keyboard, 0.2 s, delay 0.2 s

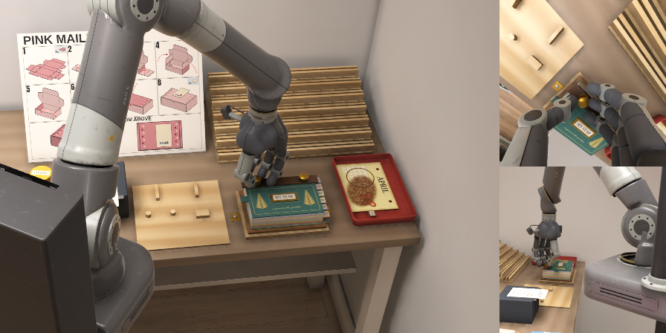R 96 1279 1350, 0 100 0, 61 0 80, 17, tips 0 -20 175, 30 15 177, 0 21 178, -30 15 177. Base. Camera 1363, 4 68 73, 100 -6 0

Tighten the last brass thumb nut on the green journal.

> w1 e26 x15
